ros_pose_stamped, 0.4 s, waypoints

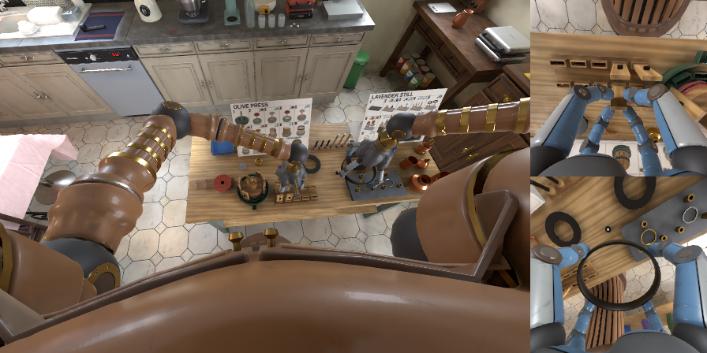R 421 -463 1022, 0 0 -100, -96 -27 0, 140, tips 0 -79 179, 79 0 179, 0 80 179, -80 0 179. L 431 -161 899, 0 0 -100, -73 68 0, 30, tips 0 25 179, 25 0 178, 0 -25 179, -25 0 179. Base. Camera 97 -11 1742, 42 -4 -91, -11 -99 0
right_pose: {position: {x: 0.4212, y: -0.4634, z: 1.0216}, orientation: {x: 0.797, y: -0.604, z: 0.000, w: 0.000}}
right_gripper: {position: 0.1402}
right_thumb: {thumb_x: 0.0000, thumb_y: -0.0793, thumb_z: 0.1792}
right_index: {index_x: 0.0795, index_y: 0.0004, index_z: 0.1788}
right_middle: {middle_x: 0.0002, middle_y: 0.0805, middle_z: 0.1791}
right_ring: {ring_x: -0.0800, ring_y: -0.0001, ring_z: 0.1789}
left_pose: {position: {x: 0.4315, y: -0.1611, z: 0.8986}, orientation: {x: 0.398, y: -0.917, z: 0.000, w: 0.000}}
left_gripper: {position: 0.0296}
left_thumb: {thumb_x: 0.0000, thumb_y: 0.0247, thumb_z: 0.1787}
left_index: {index_x: 0.0251, index_y: 0.0000, index_z: 0.1785}
left_middle: {middle_x: 0.0000, middle_y: -0.0245, middle_z: 0.1788}
left_ring: {ring_x: -0.0251, ring_y: -0.0002, ring_z: 0.1787}
base: {forward: 0.0000, left: 0.0000, turn_left: 0.000}

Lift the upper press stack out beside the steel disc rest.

right_pose: {position: {x: 0.4213, y: -0.4633, z: 1.0223}, orientation: {x: 0.797, y: -0.604, z: 0.000, w: 0.001}}
right_gripper: {position: 0.1253}
right_thumb: {thumb_x: -0.0010, thumb_y: -0.0622, thumb_z: 0.1778}
right_index: {index_x: 0.0464, index_y: 0.0053, index_z: 0.1739}
right_middle: {middle_x: -0.0009, middle_y: 0.0435, middle_z: 0.1750}
right_ring: {ring_x: -0.0421, ring_y: 0.0039, ring_z: 0.1740}
left_pose: {position: {x: 0.4325, y: -0.1492, z: 0.9441}, orientation: {x: 0.469, y: -0.883, z: -0.001, w: 0.000}}
left_gripper: {position: 0.0660}
left_thumb: {thumb_x: 0.0000, thumb_y: 0.0452, thumb_z: 0.1787}
left_index: {index_x: 0.0448, index_y: 0.0000, index_z: 0.1783}
left_middle: {middle_x: 0.0000, middle_y: -0.0452, middle_z: 0.1787}
left_ring: {ring_x: -0.0448, ring_y: -0.0002, ring_z: 0.1786}
base: {forward: 0.0001, left: 0.0000, turn_left: 0.000}
